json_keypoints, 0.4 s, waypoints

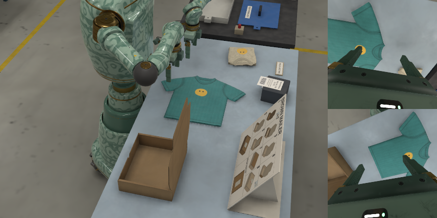R 318 -140 213, 0 0 -100, 0 100 0, 110. L 329 116 173, 0 0 -100, 0 100 0, 110. Base. Camera 807 -1623 1366, -25 71 -66, 94 33 -1
{"right": {"points": [318.2, -139.2, 333.5, 318.1, -204.6, 213.7, 318.2, -74.6, 213.3]}, "left": {"points": [329.4, 116.7, 292.8, 329.3, 181.4, 172.6, 329.4, 51.4, 173.0]}, "base": [0.0, 0.0, 0.000]}

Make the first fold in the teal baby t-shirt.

{"right": {"points": [319.6, -142.4, 331.8, 319.5, -205.2, 211.7, 319.6, -79.2, 211.9]}, "left": {"points": [330.8, 113.7, 292.6, 330.6, 176.8, 172.7, 330.8, 50.8, 172.6]}, "base": [0.2, 1.3, 0.000]}
